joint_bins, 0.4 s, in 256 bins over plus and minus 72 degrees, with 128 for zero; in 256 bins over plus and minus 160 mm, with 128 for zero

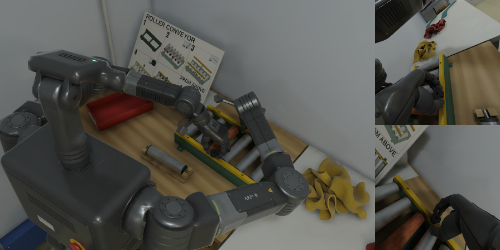R joints 74 32 -73 83 48 -65 45, 619 -143 82, 0 0 -100, 99 14 0, 32, tips 15 23 125, 24 70 125, 6 70 125, -10 40 65, -21 40 59. L joints 85 14 -93 90 82 -48 -1, 444 -111 80, -1 1 -100, -23 97 1, 20, tips 14 -29 124, 24 -64 125, 6 -65 125, -10 -42 56, -22 -42 51. Torso joints 276. Base. Camera -247 -435 1026, 58 36 -73, 54 -84 1

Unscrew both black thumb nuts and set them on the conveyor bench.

128 110 129 118 108 88 184 24 128 134 128 128 123 128 128 123 128 128 128 128 128 128 128 112 122 144 142 71 86 208 14 127 137 133 129 122 131 128 123 130 128 127 127 128 128 128 128 128 128 128
